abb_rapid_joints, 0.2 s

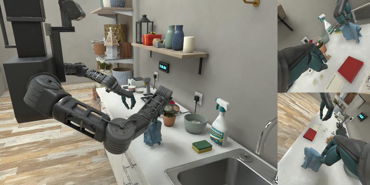R joints 59 39 -57 89 87 -75 -41, 563 -135 1056, -1 -6 -100, 16 98 -6, 0, tips 14 33 124, 17 49 125, 7 45 63, -10 43 56. L joints 66 58 -83 126 35 -54 56, 503 126 1054, 16 -8 -98, -89 41 -18, 5, tips 15 -37 125, 21 -57 126, 4 -57 126, -13 -57 122. Torso joints 458. Base. Camera 134 -1006 1571, 34 88 -33, 93 -36 0
T_ROB_R: MoveAbsJ [58.7,38.9,-56.9,88.6,86.9,-74.7,-41.3], vmax, fine, tool0;
T_ROB_R: g_MoveTo 0.0;
T_ROB_R: Set_thumb [14.0,33.5,124.3];
T_ROB_R: Set_index [17.1,49.5,124.9];
T_ROB_R: Set_middle [6.5,44.8,62.6];
T_ROB_R: Set_ring [-10.1,42.8,55.9];
T_ROB_L: MoveAbsJ [66.4,58.4,-82.6,125.8,35.1,-54.4,55.6], vmax, fine, tool0;
T_ROB_L: g_MoveTo 4.9;
T_ROB_L: Set_thumb [14.8,-37.2,124.7];
T_ROB_L: Set_index [21.3,-57.0,125.6];
T_ROB_L: Set_middle [4.2,-57.1,125.5];
T_ROB_L: Set_ring [-12.7,-57.1,121.8];
Set_torso [457.5];
Set_base [0.0,0.0,0.0];

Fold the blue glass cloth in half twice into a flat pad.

T_ROB_R: Set_thumb [16.9,51.5,118.3];
T_ROB_R: Set_index [20.0,34.3,117.8];
T_ROB_R: Set_middle [6.5,44.9,62.5];
T_ROB_R: Set_ring [-10.0,42.0,56.5];
T_ROB_L: g_MoveTo 4.6;
T_ROB_L: Set_thumb [15.0,-37.2,124.7];
T_ROB_L: Set_middle [4.2,-56.7,125.5];
T_ROB_L: Set_ring [-12.7,-56.4,121.8];
Set_base [0.0,0.2,0.0];
